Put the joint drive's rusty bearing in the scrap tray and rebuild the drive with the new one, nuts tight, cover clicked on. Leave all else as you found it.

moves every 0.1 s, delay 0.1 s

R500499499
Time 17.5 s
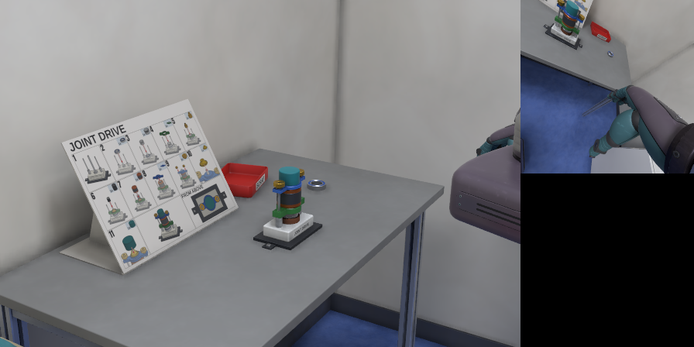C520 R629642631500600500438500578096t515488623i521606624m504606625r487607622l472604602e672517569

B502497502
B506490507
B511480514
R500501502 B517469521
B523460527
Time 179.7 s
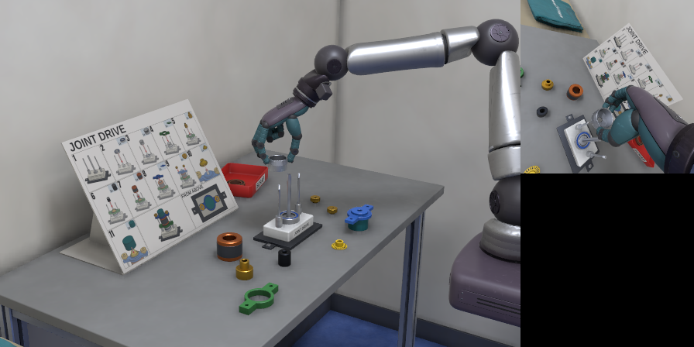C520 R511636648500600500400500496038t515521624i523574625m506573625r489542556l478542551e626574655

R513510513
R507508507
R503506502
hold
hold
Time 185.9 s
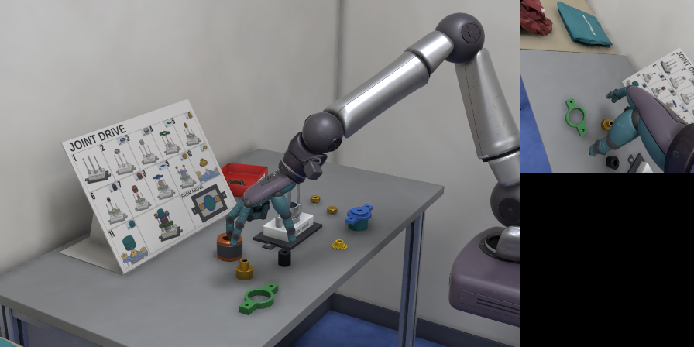C520 R500658583500600500400500496096t515490623i524604625m506604625r490540566l479539560e599567627

R498543478500499500500
R500538487
R500531493
R501522497
R501514499
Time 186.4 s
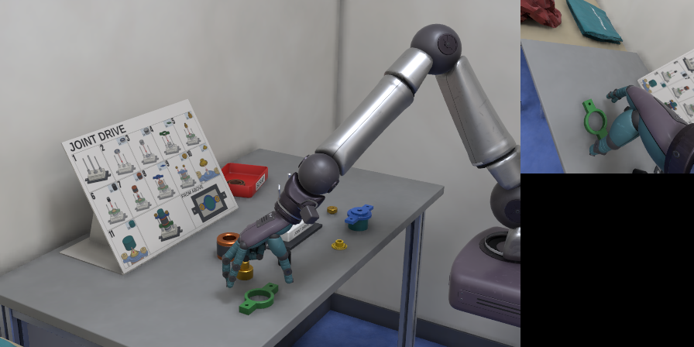C520 R499674575501600500400501495096t515490623i524604625m506604625r490540566l479539560e586571621

R501508500
hold
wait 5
R501498501
hold
hold
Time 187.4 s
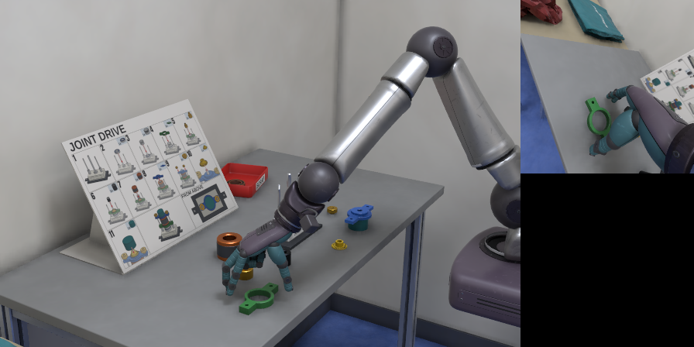C520 R499677575501600500400501495096t515490623i524604625m506604625r490540566l479539560e584572620

hold
R502507501t500509501i500494501m500494500
R502513501t500516501i500487501m500488500
R502515501i500488500m500488500
R501511500t500512500i500490499m500488500
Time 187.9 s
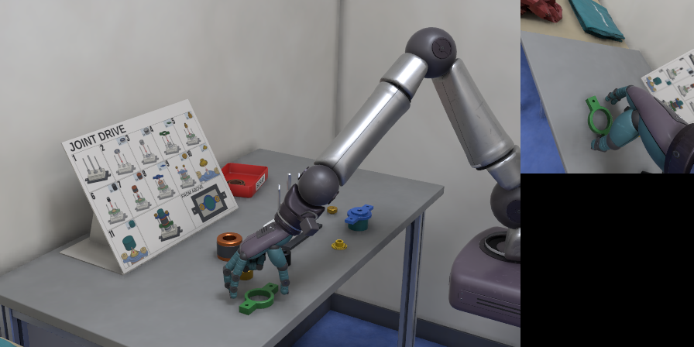C520 R499680576501600500400501495079t515501625i524594626m506595625r490540566l479539560e584572619

Rt499513500i500490500m500488500
Rt500507500i500488500m500488500
Rt500505500i500490500m500494500
Rt500498500i500495500m500495500
Rt500503500i500501500m500499500
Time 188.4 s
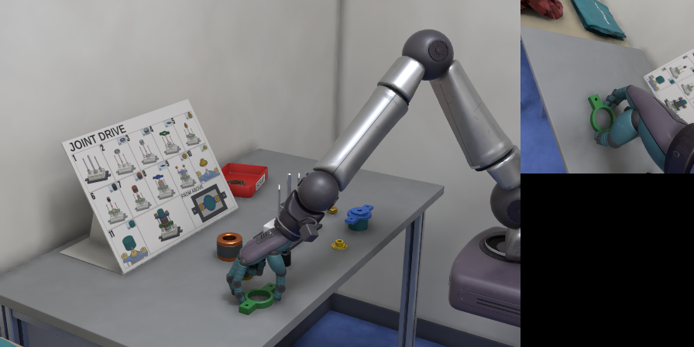C520 R499682576501600500400501495054t515512625i524581626m506581625r490540566l479539560e582573618

Rt500510499i500498500m500497499r500500498l500500498
Rt501517498i499496499m500496499r500500497l501500497
R501498500t501515498i499494499m500495499
R501493500t501515498i499491499m500492499r500500497l501500497
R501486500r500500497
R502472502l500500497
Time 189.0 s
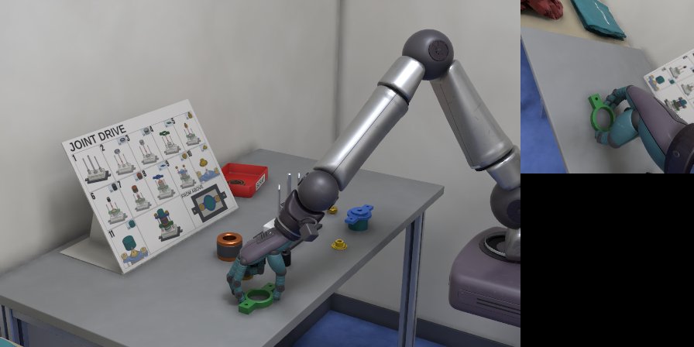C520 R499681576501600500400501495051t515514624i524581625m506581625r490540562l479539556e582573618

R502459505r500500497
R504445514e531486518
R505438523r500501497l500501498e538486522
R508439535e543486524
R511444545e545488523
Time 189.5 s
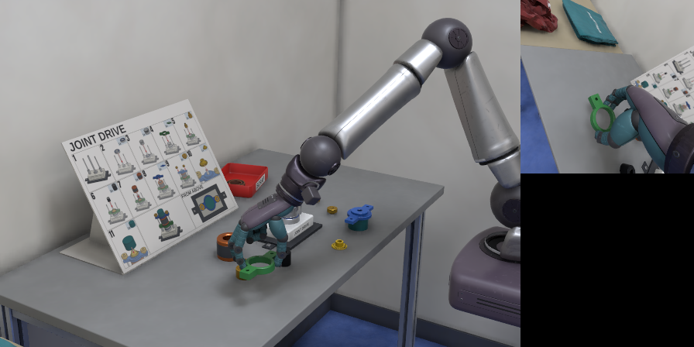C520 R499663580500600500400500496051t515514624i524580625m506580625r490540558l479539553e592569623

R513453554r500501499l500501499e545491523
R514460560e543494524
R515468565e540498525
R515474568t500515498r500501499l500501499e537501527
R516480571e534505529
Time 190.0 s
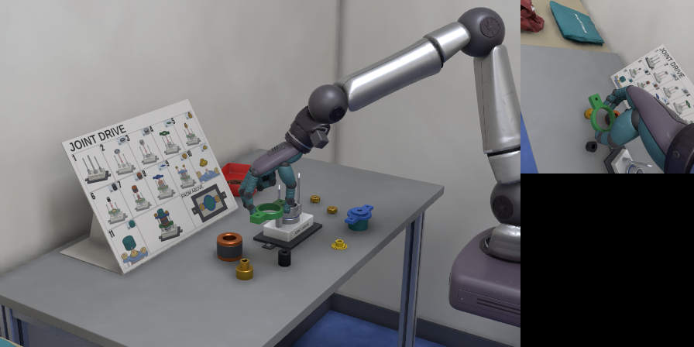C520 R505645603500600500400500495051t515514624i524580625m506580625r490541557l478541552e610565632

R516484572e532509531
R517486572500501500500e530512532
R517488571
R516491569
R515494565
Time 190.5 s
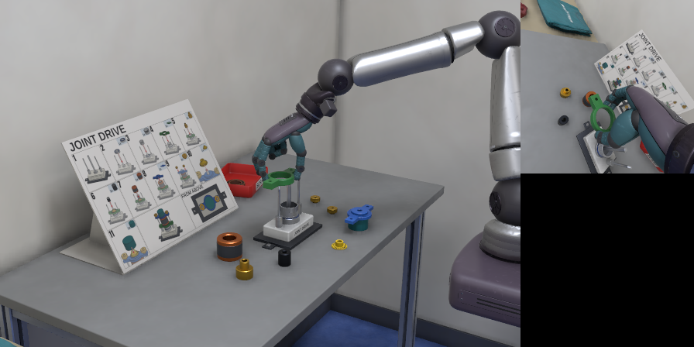C520 R511640632500600500400500496051t515514624i524580625m506580626r490542556l478542551e624568645

R513500556500500500500
R511506546
R508513531
R505518518
R503518508
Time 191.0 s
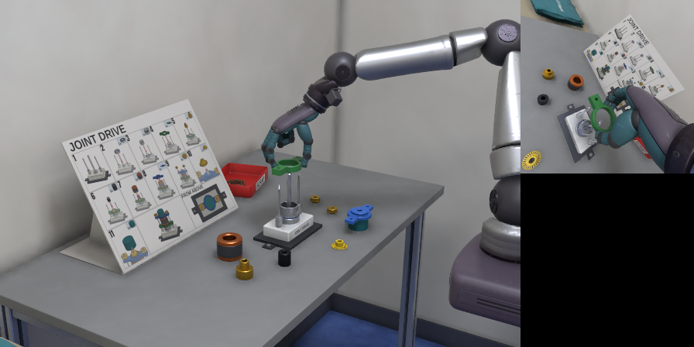C520 R516642653500600500400500496051t515514624i524580625m506580626r490542556l478542551e630574655

R502515502
hold
hold
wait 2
R501501500
R501503500
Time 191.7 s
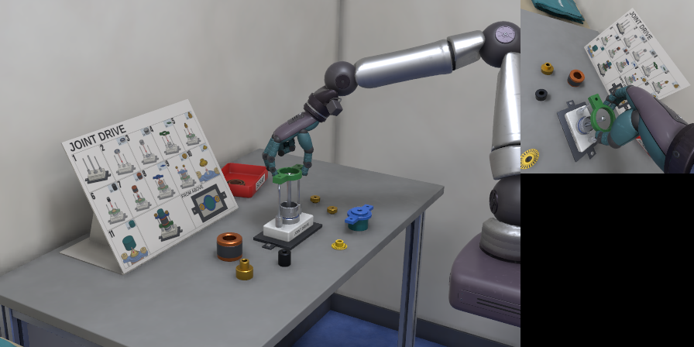C520 R516646654500600500400500496051t515514624i524580625m506580626r490542556l478542551e630576656

R501507500e499504506
R501512499e498505507
R501520499e496506507
R502527499e494505506
R501532499e492506506
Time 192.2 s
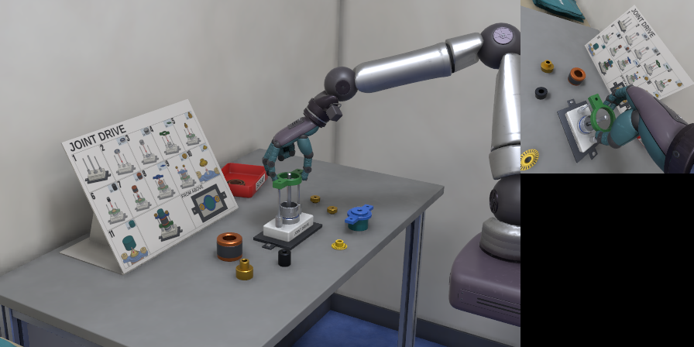C520 R516650654500600500400500496051t515514624i524580625m506580626r490542556l478542551e629577658

R501533499e491506506
R501530499e491506506
R501524499e492504504
R501517499e494503503
R502511500e495502502
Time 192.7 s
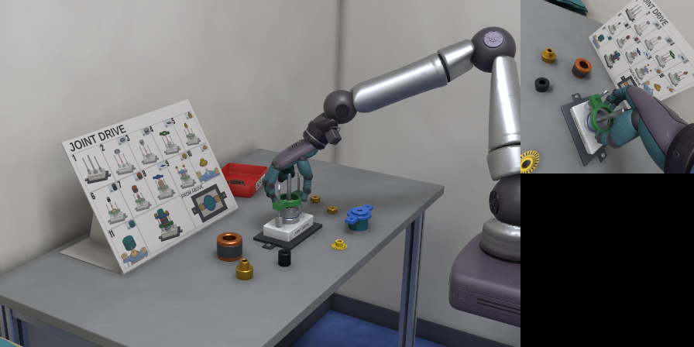C520 R516663654500600500400500496051t515514624i524580625m506580626r490542556l478542551e626579660

Re497501501
hold
R501500499
hold
hold
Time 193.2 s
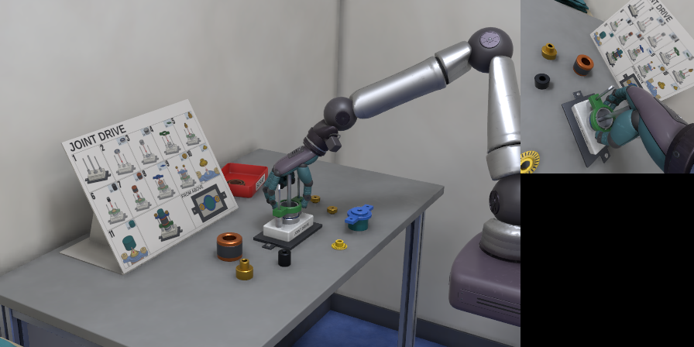C520 R516666654500600500400500496051t515514624i524580625m506580626r490542556l478542551e625579661

Rt502515498m501492498r499501500
hold
hold
R501499499
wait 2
Rt500507499i499496500m500496499
Rt500499500i500499500m500499500
Rt500498500i500502500m500502500
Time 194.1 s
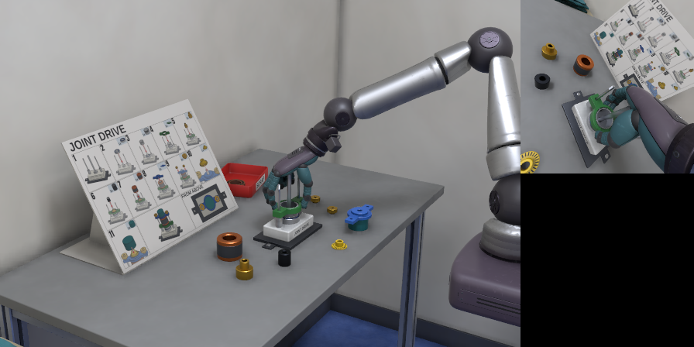C520 R516667654500600500400500496052t515514624i524581625m506581625r490543556l478542551e625579661

R501498499t500496500i500504500m500504500
R501494499t500490500i500510500m500510500r500499502l500499501
R501488500m500510500r500498504l501497503
R501476500i500505500m500506500r500499503l501498505
R501465500t500498500m500501500r500499506l501499503
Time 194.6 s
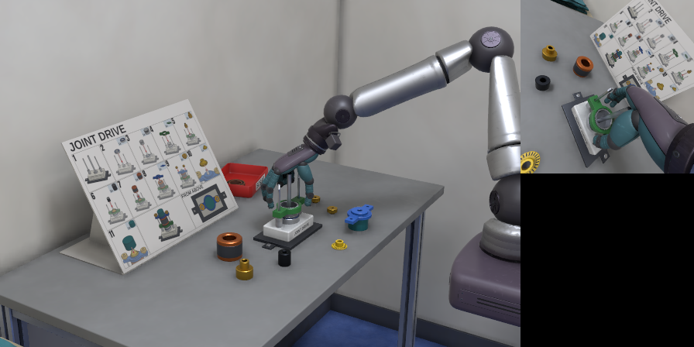C520 R516664653500600500400500496072t515504624i524591626m506591626r490541559l478539553e625579660

R501455499500499500500l500500502
R501451500r500499505l500500502
R501454499r500500502
R499460497r500500502l501500502
R495469488l501500502
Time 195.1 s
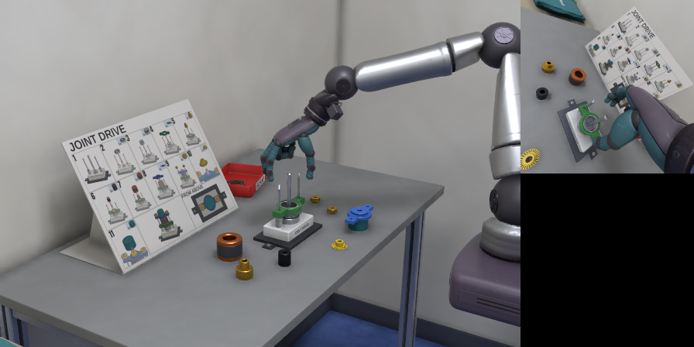C520 R516647653500600500400500495073t515503624i524591626m506591626r490540565l478539557e630576657

R490478477
R484488462l500500502e482490485
R479496451e475489482
R475503443e468489479
R473508439e464490477
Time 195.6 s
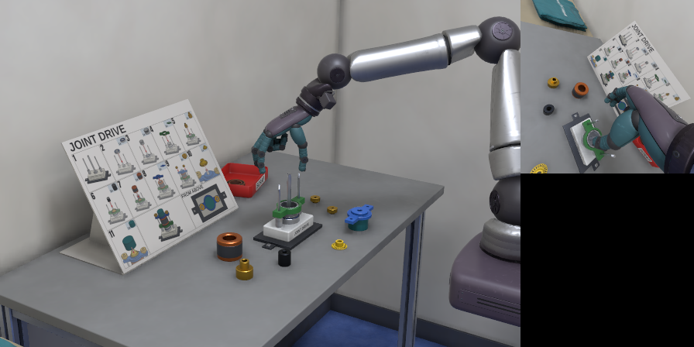C520 R510640641501600500400501495073t515503624i524591626m506591626r490540566l478539560e626572652

R473512438e462492476
R473516439e460495476
R474521441e459498477
R476527444e458502478
R479535450e458505480
